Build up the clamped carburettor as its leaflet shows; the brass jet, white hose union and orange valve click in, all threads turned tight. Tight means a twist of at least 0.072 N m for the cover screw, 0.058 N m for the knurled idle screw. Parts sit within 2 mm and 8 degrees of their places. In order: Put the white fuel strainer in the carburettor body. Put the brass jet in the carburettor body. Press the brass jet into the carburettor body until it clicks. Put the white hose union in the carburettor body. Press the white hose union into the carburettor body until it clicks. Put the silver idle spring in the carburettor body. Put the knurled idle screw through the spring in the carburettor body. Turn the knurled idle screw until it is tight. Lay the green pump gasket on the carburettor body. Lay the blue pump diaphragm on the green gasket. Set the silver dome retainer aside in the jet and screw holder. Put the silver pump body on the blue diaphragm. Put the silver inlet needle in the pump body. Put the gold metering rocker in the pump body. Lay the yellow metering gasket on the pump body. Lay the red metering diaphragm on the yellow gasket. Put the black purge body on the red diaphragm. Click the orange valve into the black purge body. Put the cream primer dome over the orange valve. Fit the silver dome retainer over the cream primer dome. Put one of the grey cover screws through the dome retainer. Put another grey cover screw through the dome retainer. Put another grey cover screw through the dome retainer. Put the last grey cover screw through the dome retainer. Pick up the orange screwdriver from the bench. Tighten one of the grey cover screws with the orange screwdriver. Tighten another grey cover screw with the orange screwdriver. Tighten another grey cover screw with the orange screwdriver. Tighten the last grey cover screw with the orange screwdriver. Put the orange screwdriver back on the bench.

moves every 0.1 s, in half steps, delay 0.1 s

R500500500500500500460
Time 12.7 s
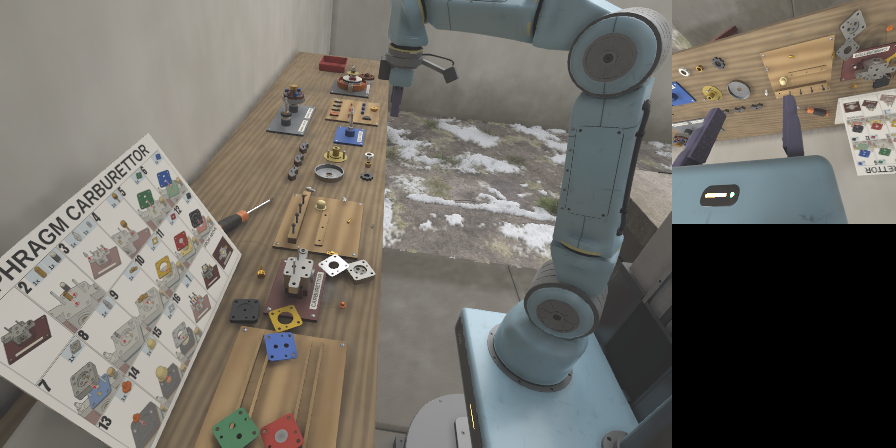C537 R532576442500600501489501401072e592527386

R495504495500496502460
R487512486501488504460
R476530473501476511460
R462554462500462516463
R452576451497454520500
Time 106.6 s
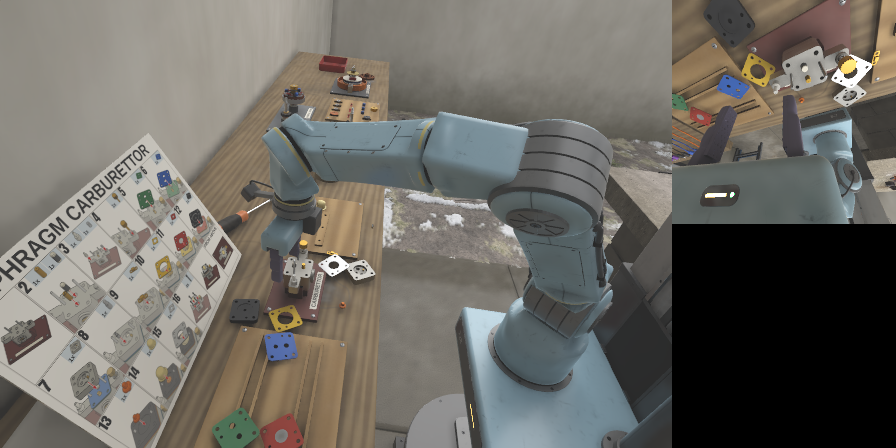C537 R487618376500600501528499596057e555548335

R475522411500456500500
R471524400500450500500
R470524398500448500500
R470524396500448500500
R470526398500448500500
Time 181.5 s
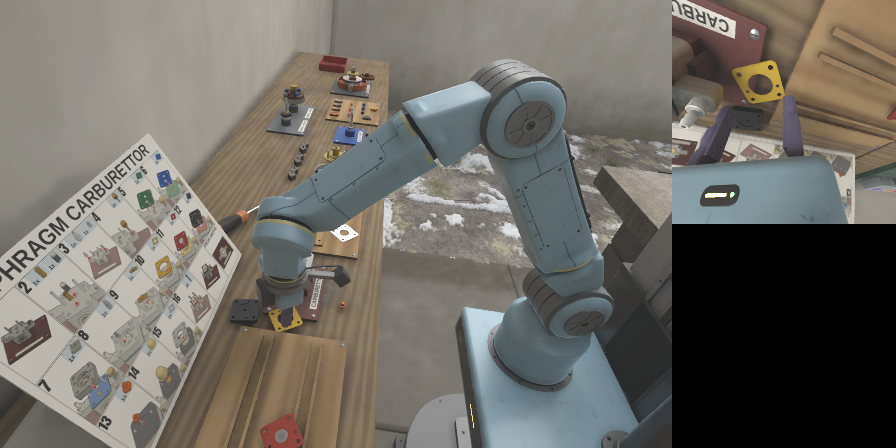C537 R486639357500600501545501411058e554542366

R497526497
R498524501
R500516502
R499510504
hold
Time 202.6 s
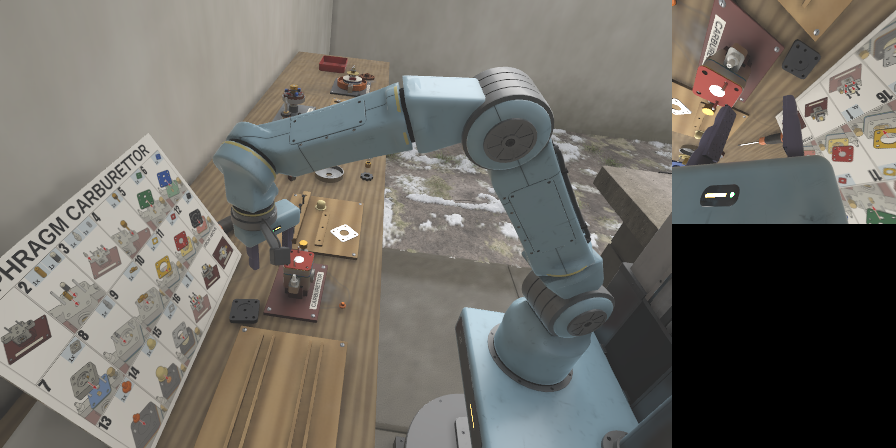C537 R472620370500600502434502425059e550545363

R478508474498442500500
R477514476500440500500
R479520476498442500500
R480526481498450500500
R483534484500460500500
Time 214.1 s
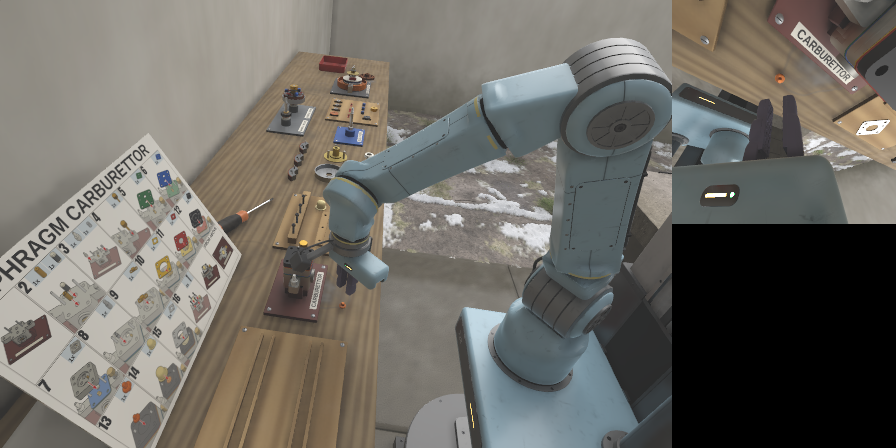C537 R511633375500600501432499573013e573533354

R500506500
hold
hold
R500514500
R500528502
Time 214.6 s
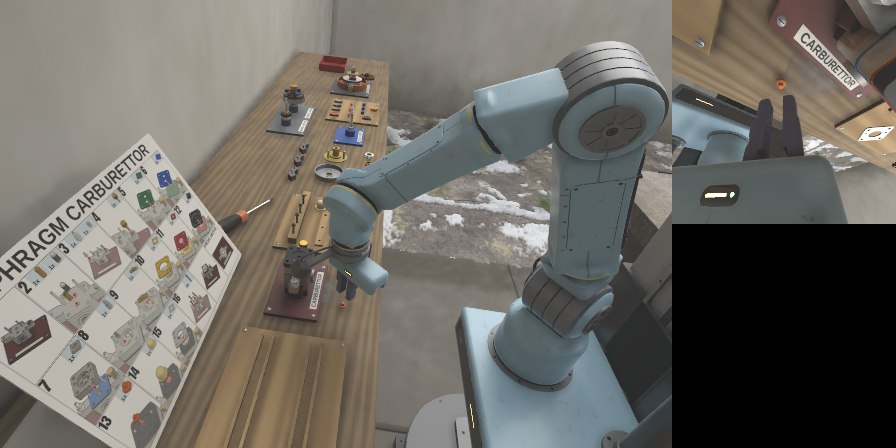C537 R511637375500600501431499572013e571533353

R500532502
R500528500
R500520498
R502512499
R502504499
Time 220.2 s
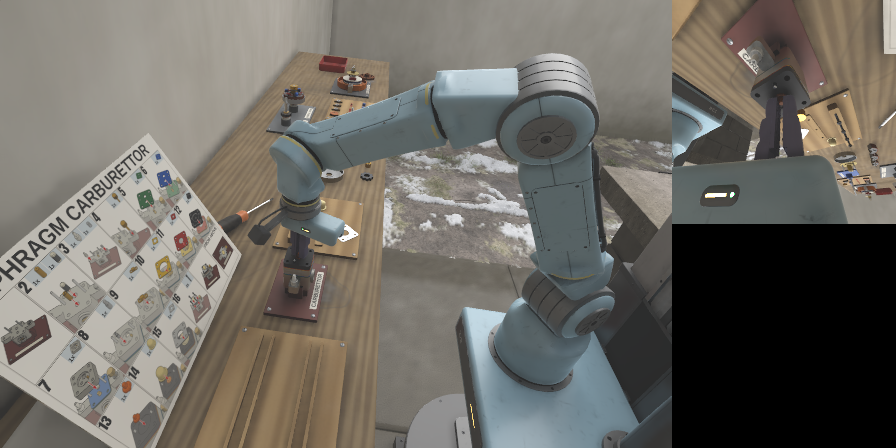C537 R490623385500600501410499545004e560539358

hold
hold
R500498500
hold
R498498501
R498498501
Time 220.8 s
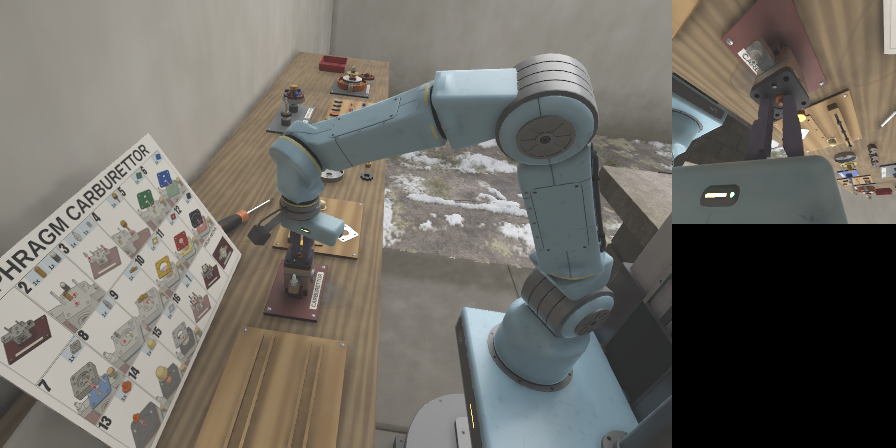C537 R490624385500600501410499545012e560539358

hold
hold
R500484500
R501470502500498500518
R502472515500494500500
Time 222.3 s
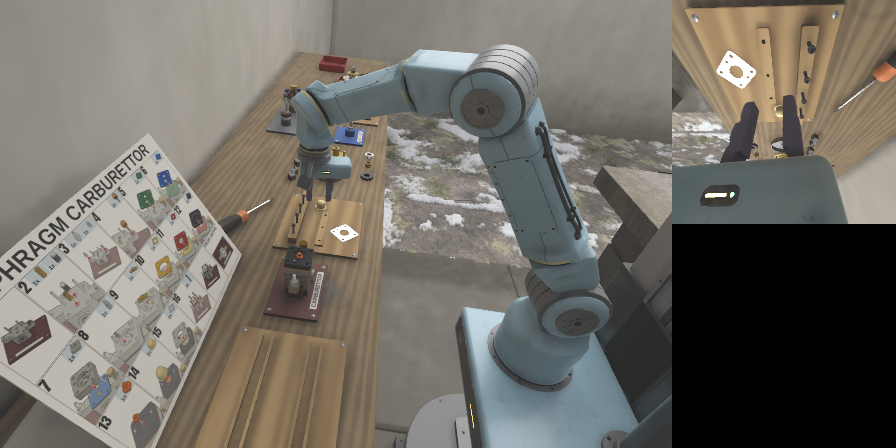C537 R494623432500600501401500486030e554542382

R508514599500462500500
R508522576500472500500
R505528547502482500500
R501532521
R500532508
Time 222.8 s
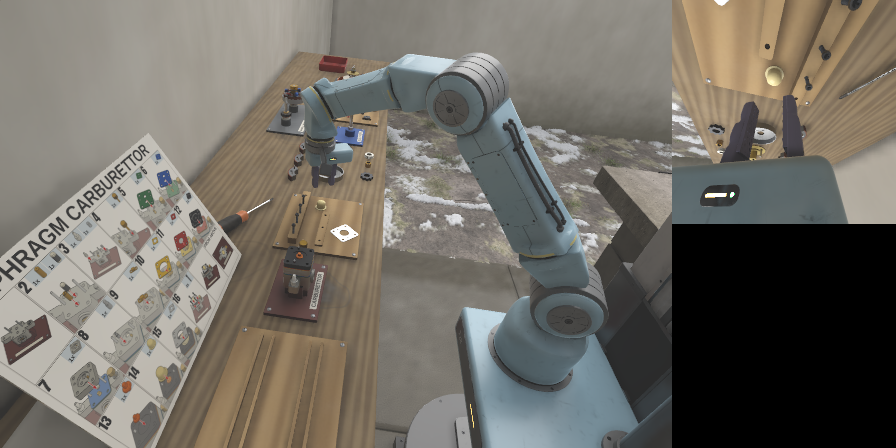C537 R495629452500600501408501460030e551548397

R500520500500500500500
R500508500
hold
hold
R500512500
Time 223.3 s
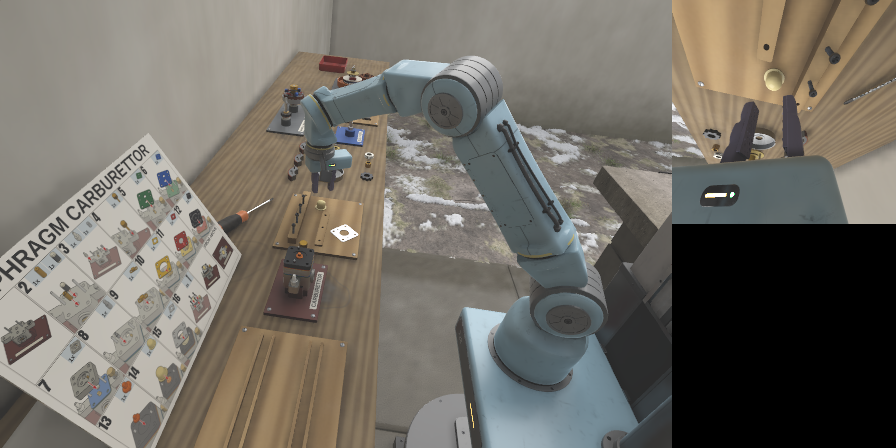C537 R496632453500600501408501460030e549550399

R502526500
R502536500
R500536500
R498532501
R500528500
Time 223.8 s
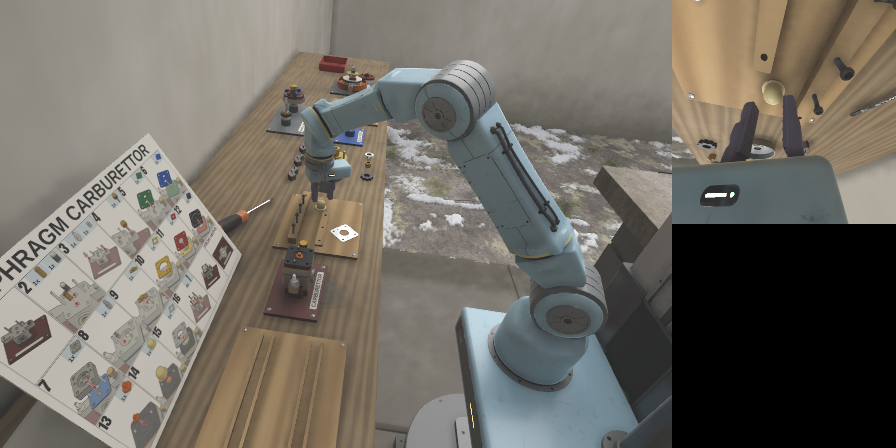C537 R496640453500600501408501460030e547552400

R502518500
R504510501
hold
hold
R500500500498500500490
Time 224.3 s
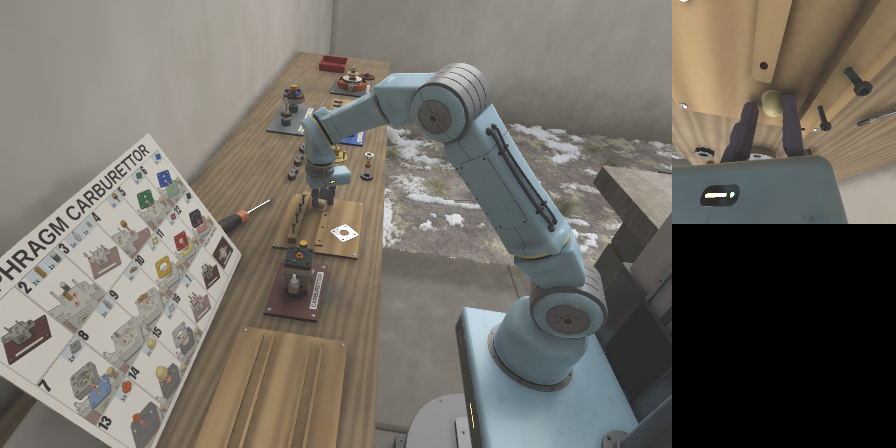C537 R496644453500600501408501460030e546553401

hold
hold
R500500500500500500497
hold
hold
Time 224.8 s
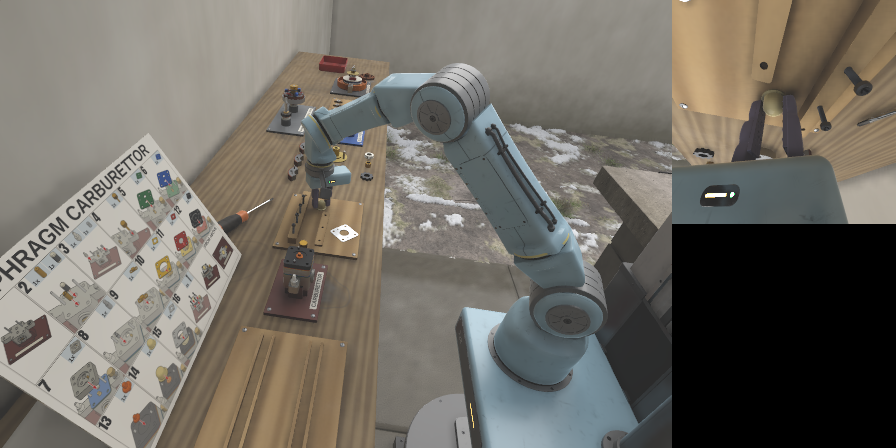C537 R496644453500600500408500460021e546553401

R500482500
R499464498
R498452491
R498450483
R495452455
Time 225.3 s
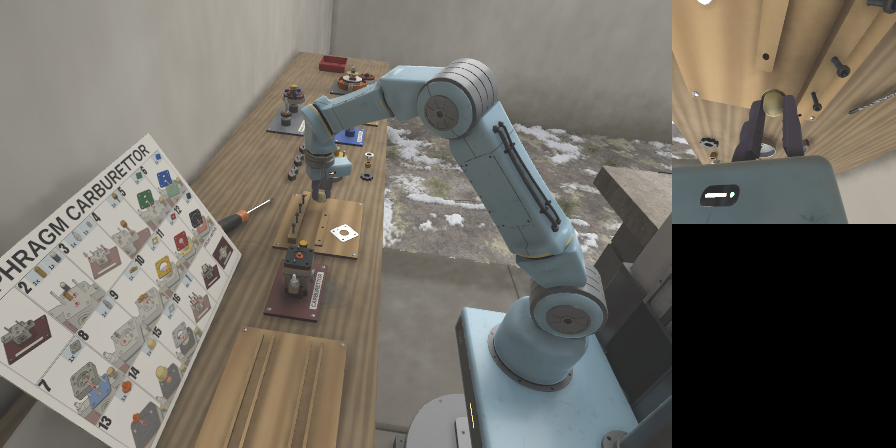C537 R496636452500600500408501460021e548551400

R492460426
R489470404
R488476392
R487478386
R487478386
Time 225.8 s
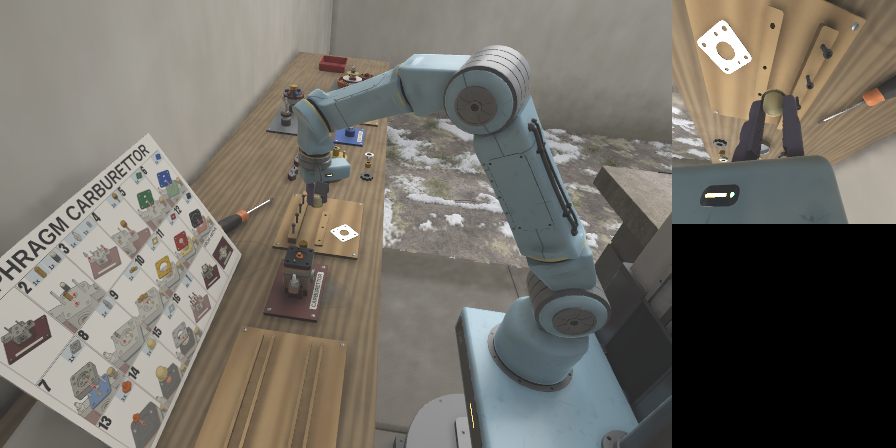C537 R493627429500600501408500460021e554543387

R487476387
R485476385
R487478387499500498500
R488480392
R487482402
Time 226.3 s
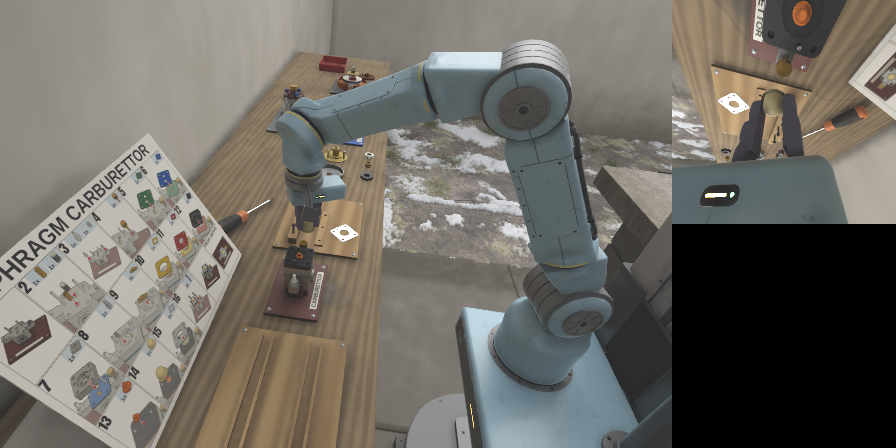C537 R490620398501600501408501460021e560538372

R491488421
R494502449
R497514472
R498512491
hold
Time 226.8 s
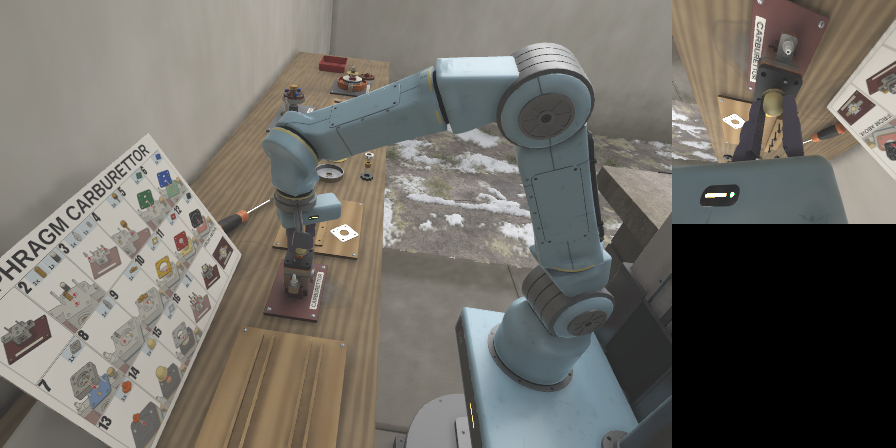C537 R488620383501600500408501460021e561537366

hold
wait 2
R500500502500500502500
R498502501
R500504500
R500506500
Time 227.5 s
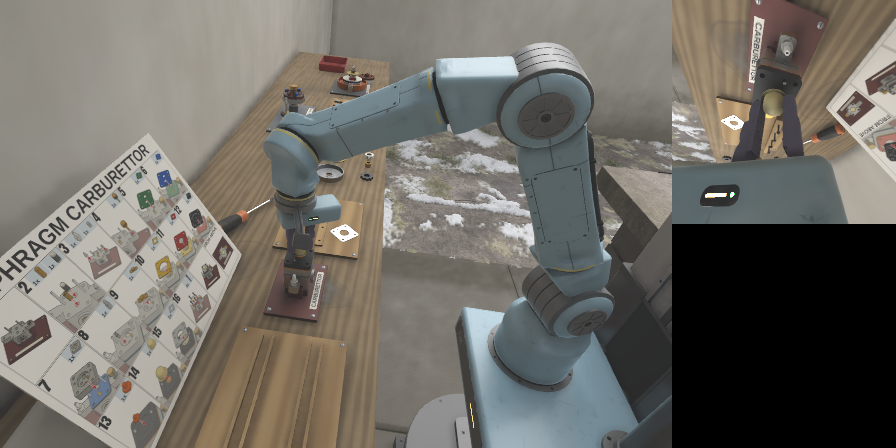C537 R488620383500600500408500460021e561537366

R500506500
R500506500
R500508500
R500510500
R500508500
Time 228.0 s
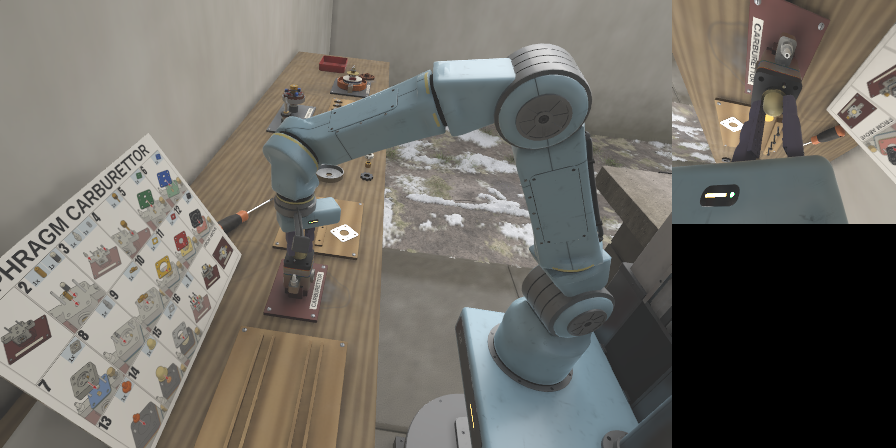C537 R488622383500600500408500460021e560537366

R500504500
R500502500
hold
hold
R500500500500500500507
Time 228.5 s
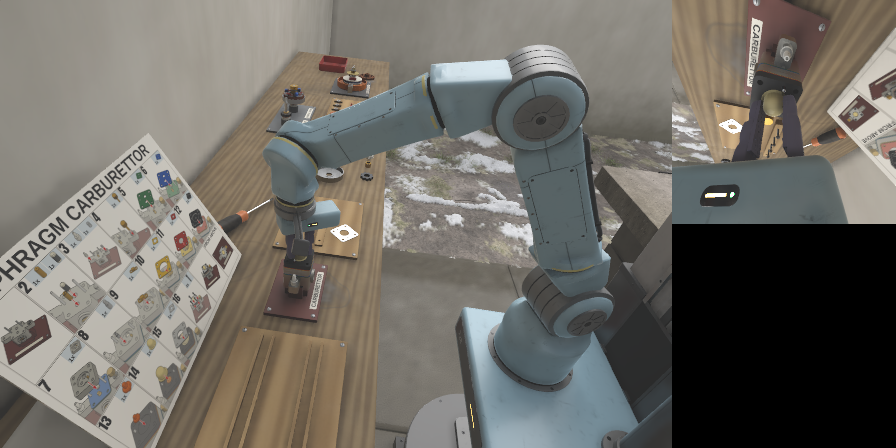C537 R488623383500600500408500460021e560538366

hold
hold
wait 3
R498498500
hold
hold
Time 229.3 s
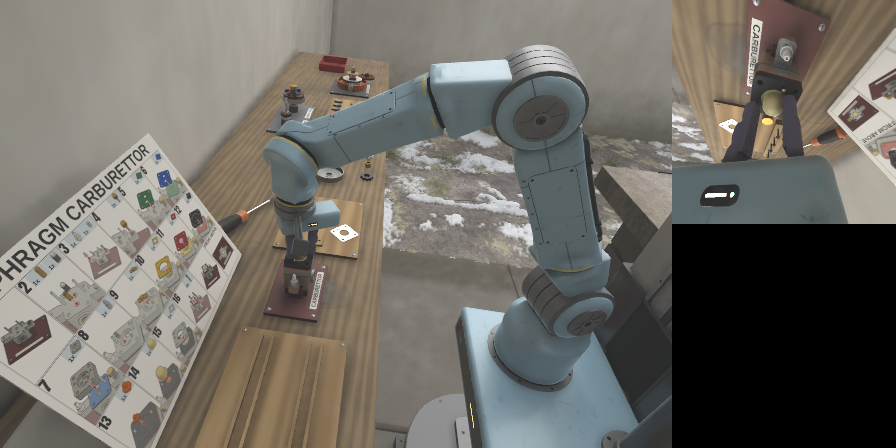C537 R487623383500600500408500460028e560538366

hold
R500484500
R500468500500500500529
R503460503
R506466510500498500500
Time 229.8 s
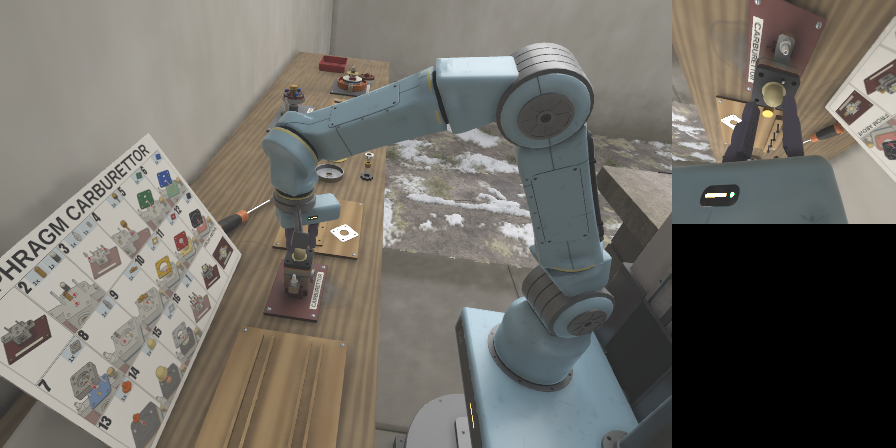C537 R487619383500600500408500460032e561537366

R514486528500496500500
R521506547500492500500
R533526568500488500500
R541538582502486500500
R546542590502484500500
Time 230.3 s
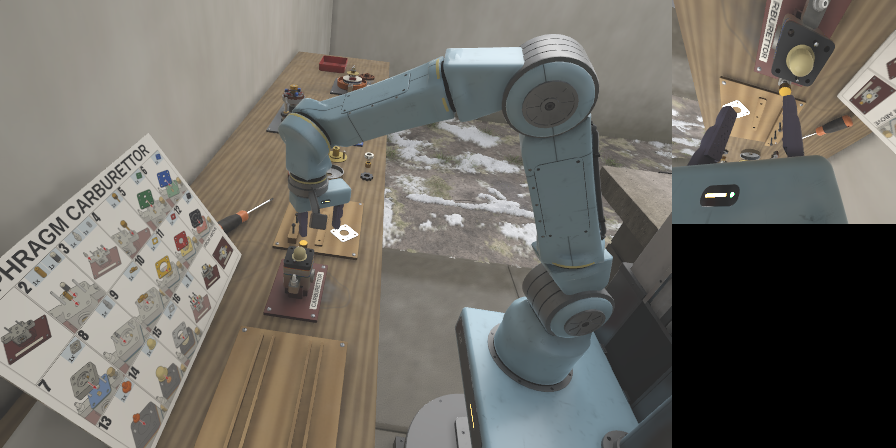C537 R493619395500600500412500453057e564535370

R547544594500484500500
R543544591500484500500
R542544589502486500500
R536540573502488500500
R528536554500490498500
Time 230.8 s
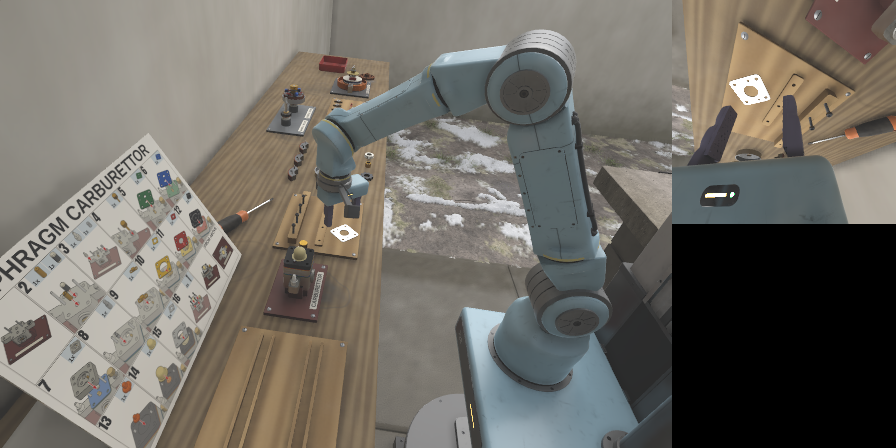C537 R505631419500600501419500441057e564536380

R515534531
R505528512
R501516502502500500500
hold
hold
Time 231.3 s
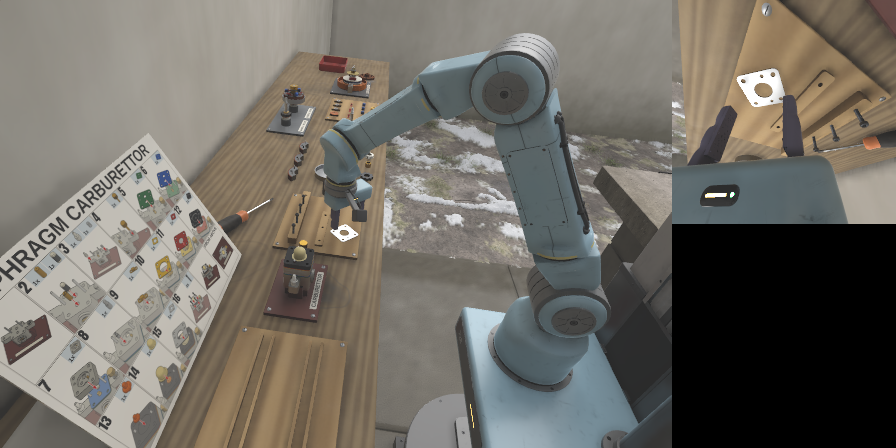C537 R508638425500600501421501438057e561538385

hold
R498514500
R498526500
R500532502
R501526502
R502518500
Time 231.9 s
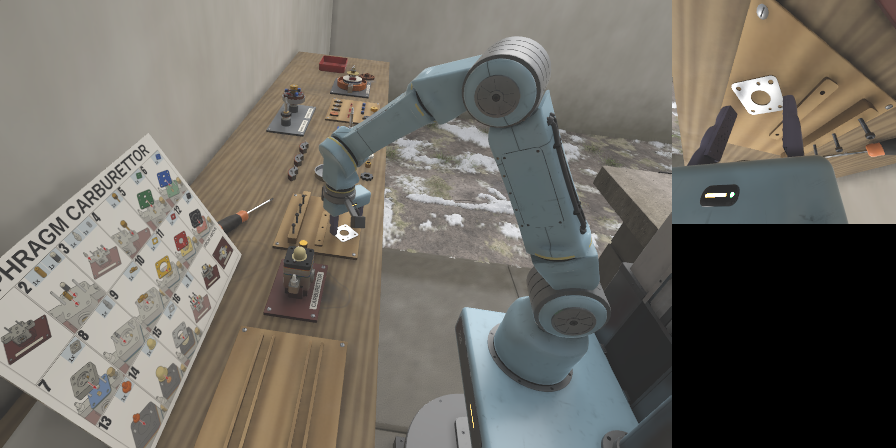C537 R508642425500600501421501438057e559540386

R502510500
R501504502
hold
hold
R502502500500500500490
hold
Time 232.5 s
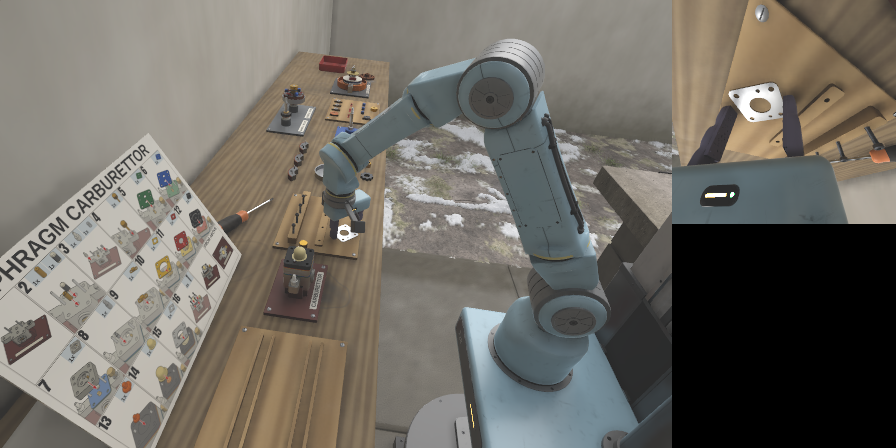C537 R508645425500600501421501438057e558541387

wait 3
R500502500500500500497
hold
hold
R498490500
R497476497500502500500
R491464485500508500500
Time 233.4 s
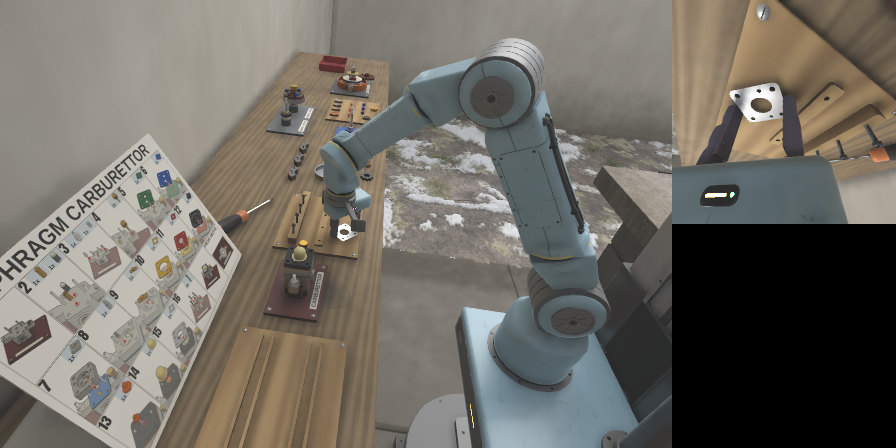C537 R508643425500600501421501438050e558540387

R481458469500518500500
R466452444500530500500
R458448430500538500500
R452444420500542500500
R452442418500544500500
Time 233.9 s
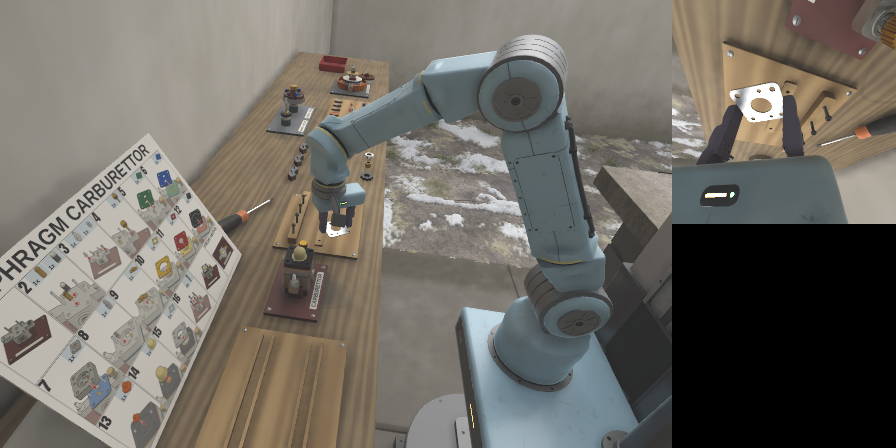C537 R500631413500600501409501460050e561537378

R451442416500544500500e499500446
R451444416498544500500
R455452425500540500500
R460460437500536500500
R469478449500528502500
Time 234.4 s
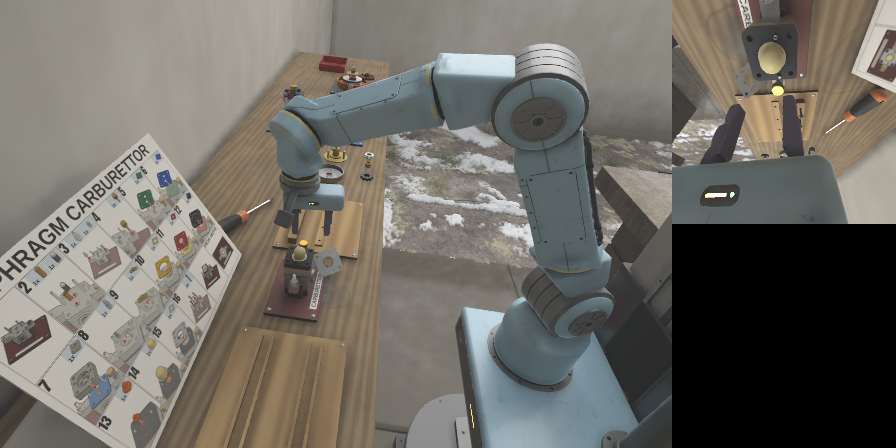C537 R488616391500600502400500498047e561537365

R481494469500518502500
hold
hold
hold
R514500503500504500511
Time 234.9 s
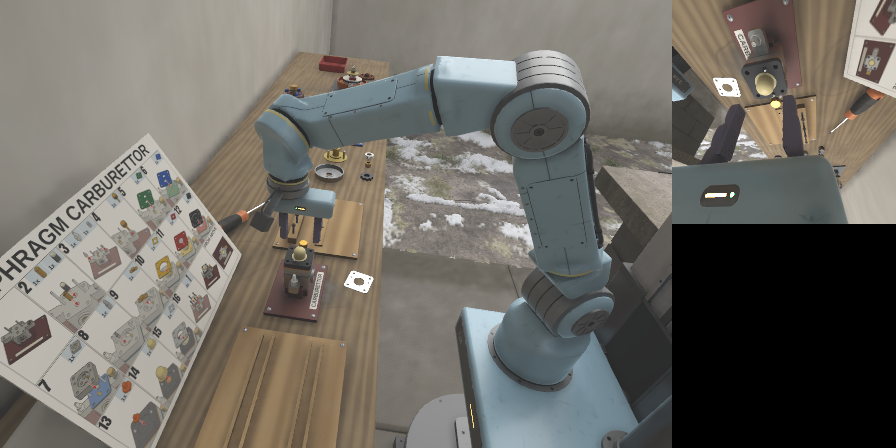C537 R484614385500600501400500510047e559539361

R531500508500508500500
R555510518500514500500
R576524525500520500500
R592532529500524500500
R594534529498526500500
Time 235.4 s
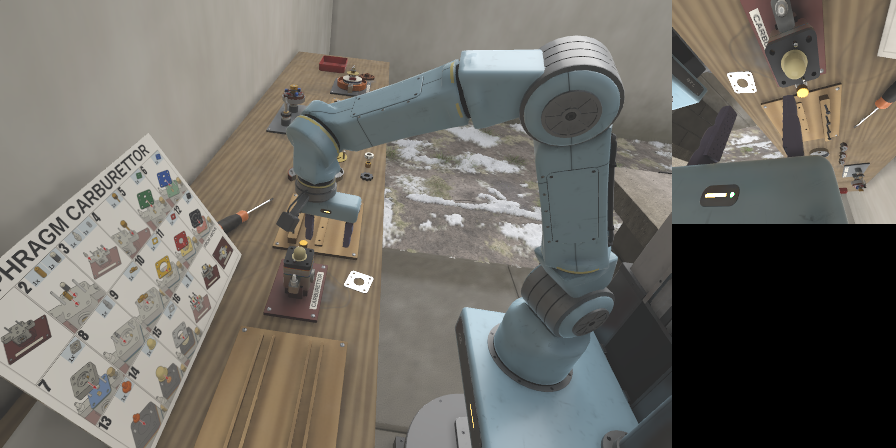C537 R498618390499600502403499522058e567534362

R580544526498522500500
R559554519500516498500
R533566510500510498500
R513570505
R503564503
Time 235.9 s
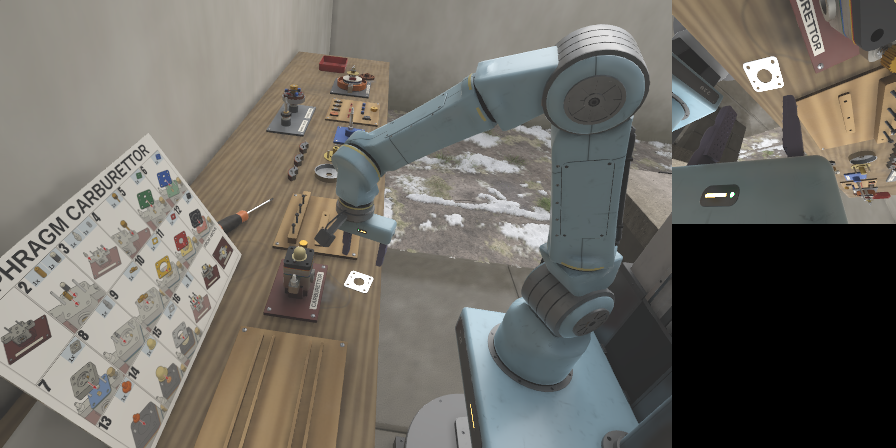C537 R514632395500600501407500537058e574531365

R500542500
R500522500
hold
hold
hold
hold
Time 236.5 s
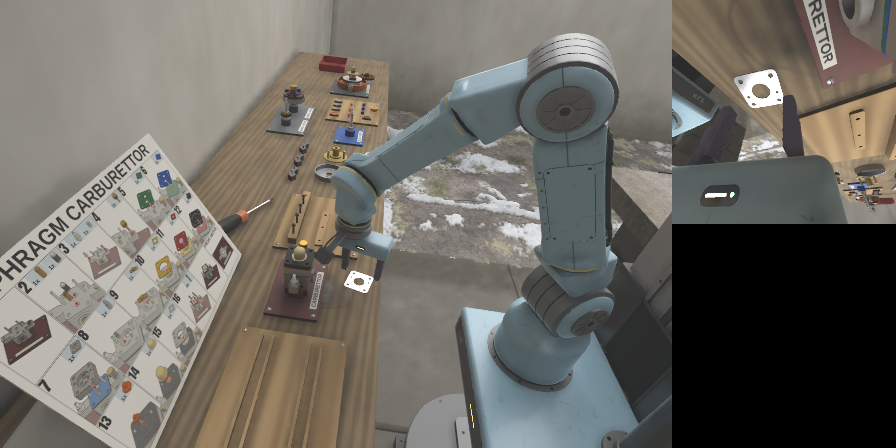C537 R514640395500600501407500537058e567534365

R502512499
R504526499
R502530500
R502526500
R502516499
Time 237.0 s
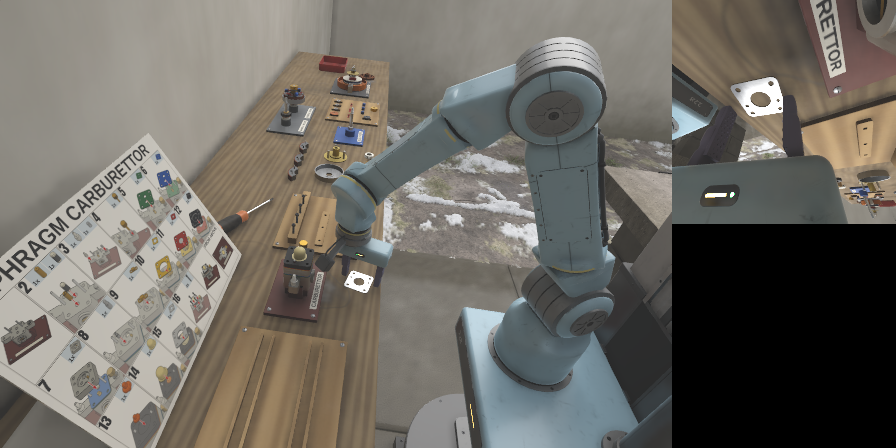C537 R515645395500600501407500537058e564535365

R502510499
hold
hold
hold
R500502500502500500489
hold
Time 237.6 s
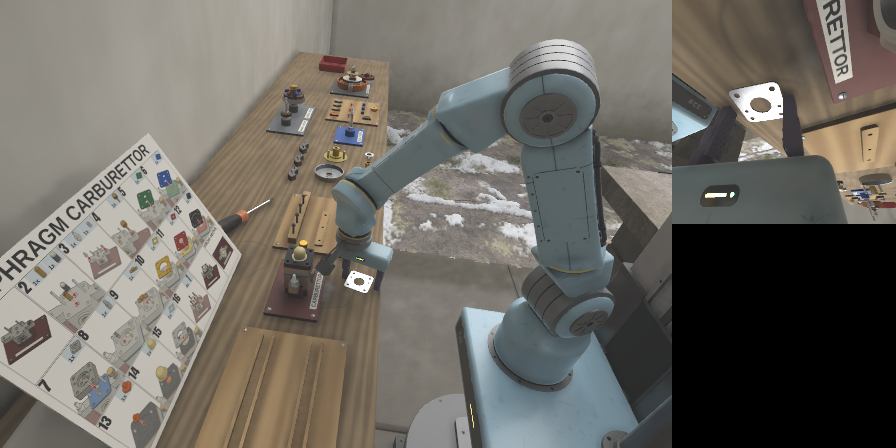C537 R515647395500600501407500537058e563536365

hold
hold
hold
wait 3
R500486500
R500470500
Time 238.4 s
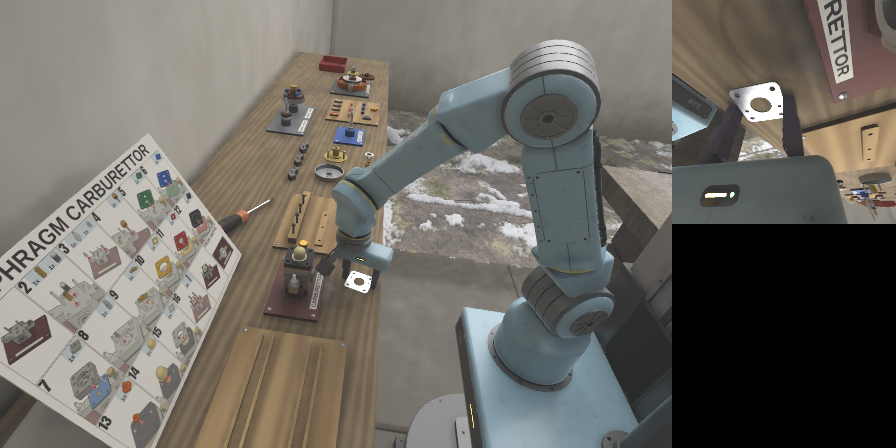C537 R515647395500600501407500537050e563536365

R500456500
R498452500
R495450497500494500500
R493452494500484500500
R486454490500470500500
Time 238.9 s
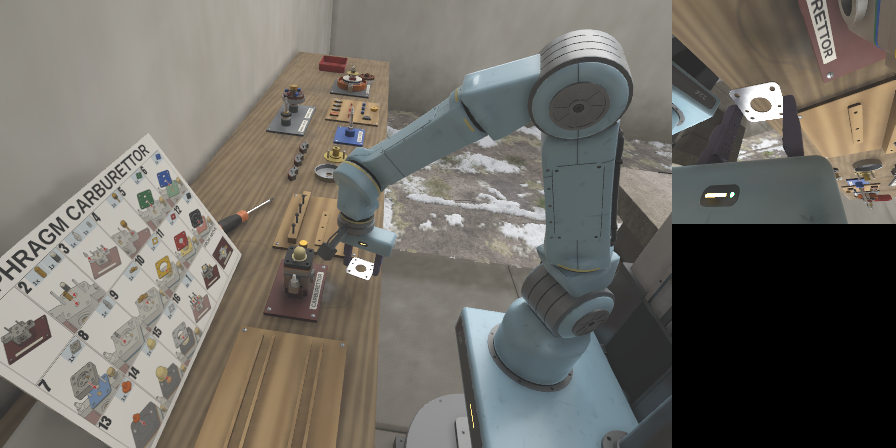C537 R515636394500600501406499535050e571532364

R481460487500458498500
R475466484500450498500
R471472483500444500500
R472476481500442500500
R472478481500442500500
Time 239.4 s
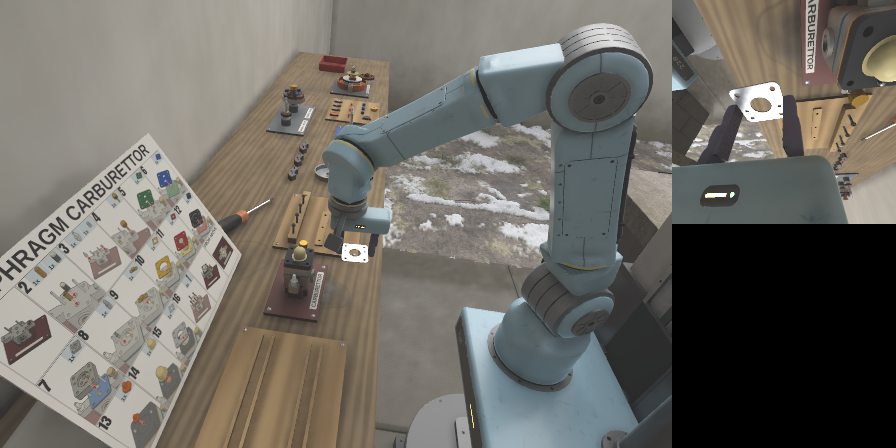C537 R509625391500600502400500496050e574531366

R472480481500444500500
R471480483500444500500
R471480483500442500500
R474482481500444500500
R473482483500444500500
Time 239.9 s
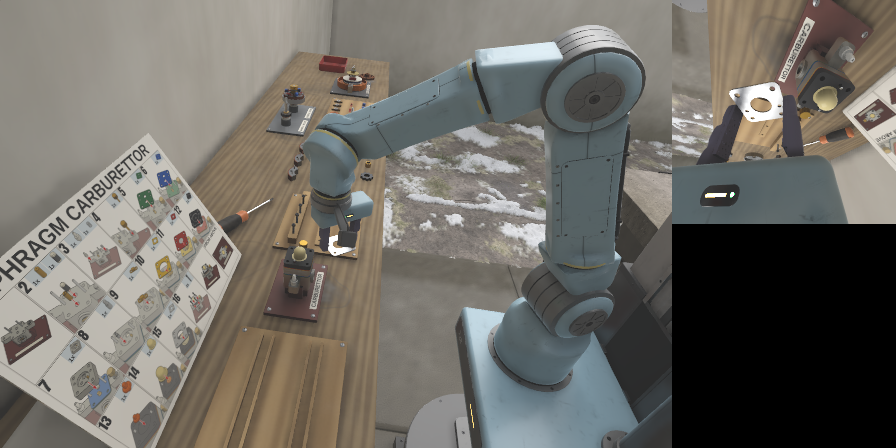C537 R501620386500600501417501445050e572532366

R472480481500442500500
R474480481500444500500
R474482481498444500500
R473486483500444500500
R475490485500448500500
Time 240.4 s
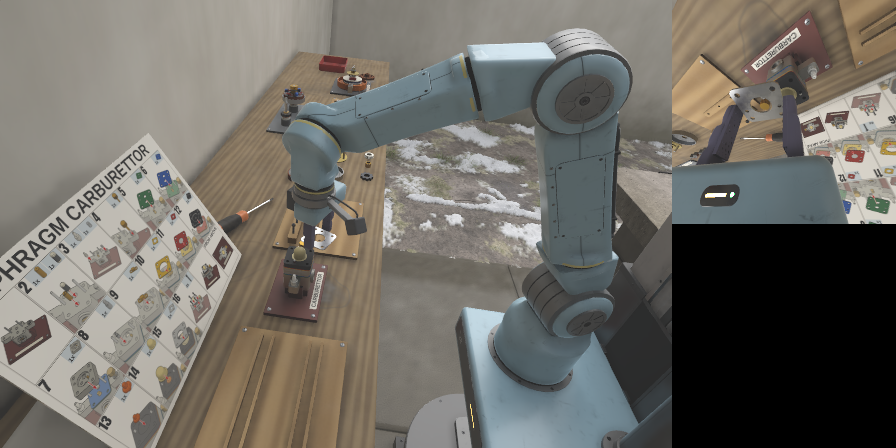C537 R494614380500600501457501410050e569533367

R481496487500458500500
R486506490500472500500
R491520494500484502500
R497528497
R500520500500500500500
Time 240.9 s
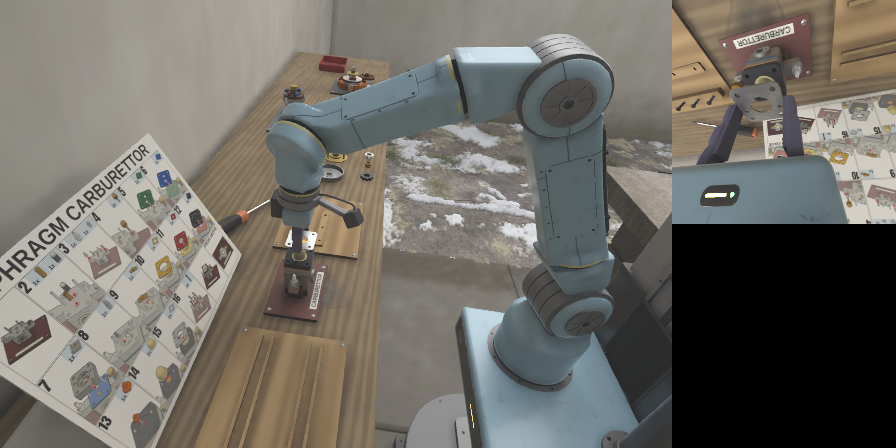C537 R489615377500600501489501401050e566535368

hold
hold
hold
R500502502
R497504503
R497506503500498500500
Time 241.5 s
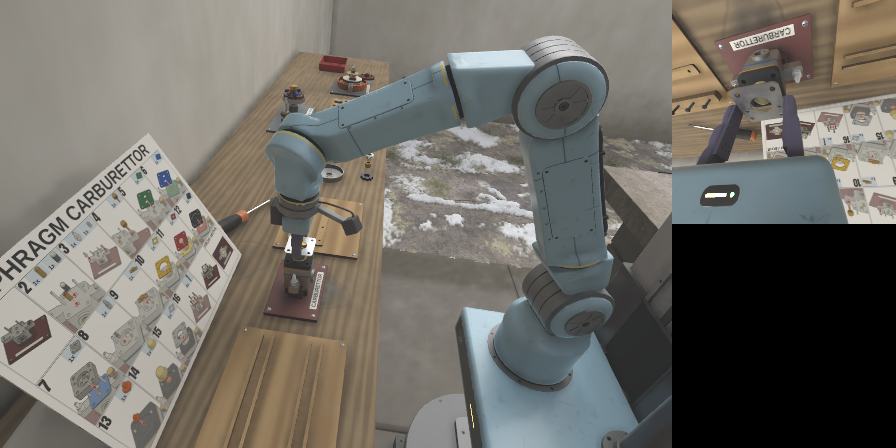C537 R489618378500600501489501401050e565535368

R500506500
R500506500
R500506500
R500506500
R500508500
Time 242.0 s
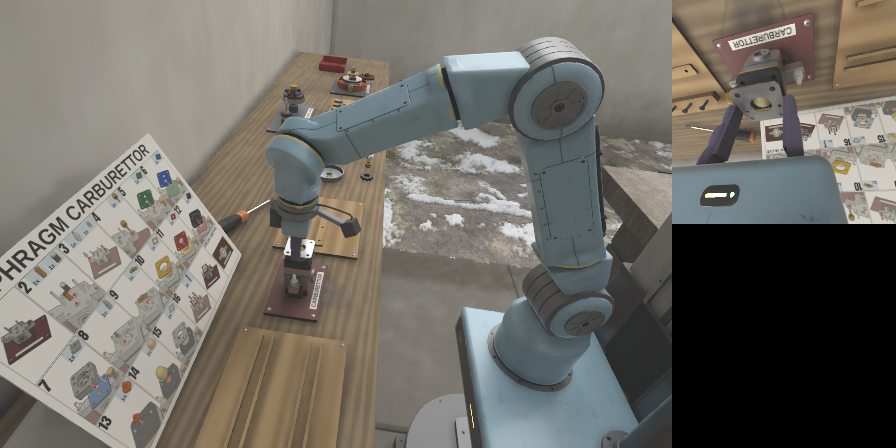C537 R489619378499600501490501400050e564536368

R500510500
R500512500
R500512500
R500512500
R500510500
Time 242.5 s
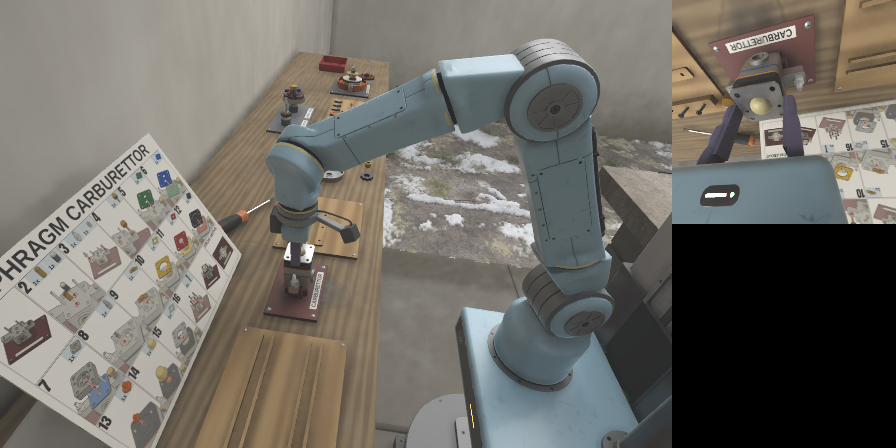C537 R489623378499600501490501400050e563536368

R500506500
R500506500
hold
hold
hold
R500500500500500500506
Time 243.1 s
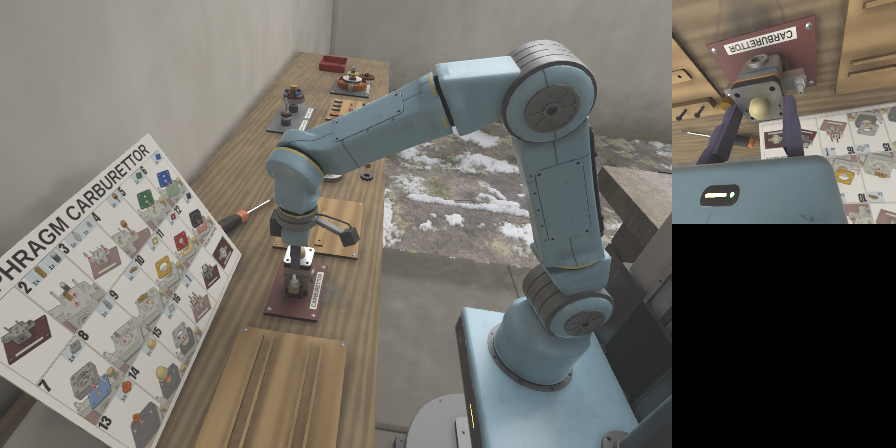C537 R489624378499600501490501400050e562536368

hold
hold
hold
R500498500
R500498498
R500498498
